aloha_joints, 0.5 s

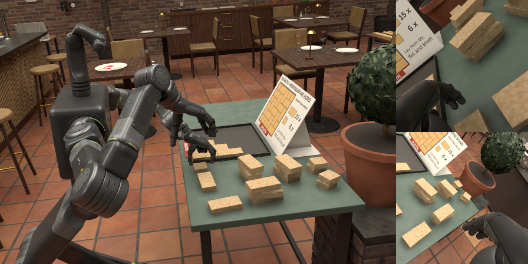R joints 108 81 -59 128 -78 91 -149, 331 -291 349, 0 0 -100, 94 35 0, 96, tips 15 -12 123, 21 106 124, 4 106 125, -13 107 122, -28 104 102. L joints 68 41 -84 125 31 -86 82, 423 105 46, 0 0 -100, -100 3 0, 74, tips 15 -2 124, 24 -91 125, 6 -91 125, -10 -40 66, -21 -39 59. Torso joints 270. Base. Camera 198 -1231 783, 15 90 -41, 98 -19 -7
[1.185, 0.712, -1.467, 2.189, 0.546, -1.509, 1.429, 0.77, 0.015, -0.002, 0.124, 0.024, -0.091, 0.125, 0.006, -0.091, 0.125, -0.010, -0.040, 0.066, -0.021, -0.039, 0.059, 1.881, 1.416, -1.033, 2.241, -1.360, 1.585, -2.597, 1.00, 0.015, -0.012, 0.123, 0.021, 0.106, 0.124, 0.004, 0.106, 0.125, -0.013, 0.107, 0.122, -0.028, 0.104, 0.102, 0.270, 0.000, 0.000, 0.000]

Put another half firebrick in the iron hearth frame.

[1.146, 0.726, -1.490, 2.190, 0.495, -1.477, 1.431, 0.77, 0.015, -0.002, 0.124, 0.024, -0.091, 0.125, 0.006, -0.091, 0.125, -0.010, -0.040, 0.065, -0.021, -0.039, 0.059, 1.881, 1.416, -1.033, 2.241, -1.360, 1.585, -2.597, 1.00, 0.015, -0.012, 0.123, 0.021, 0.106, 0.124, 0.004, 0.106, 0.125, -0.013, 0.107, 0.122, -0.028, 0.104, 0.102, 0.270, 0.000, 0.000, 0.000]
